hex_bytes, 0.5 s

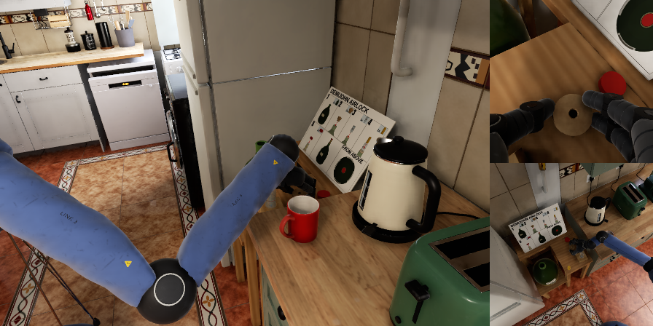R 144 674 955, 35 81 47, 89 -13 -43, 37, tips 0 -31 176, 15 23 176, -15 34 179. Base. Camera 716, -3 50 87, 100 6 0

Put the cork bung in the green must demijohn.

AC456B7288AF82F70BD3D8007D080F80082480A80082D80B800800800
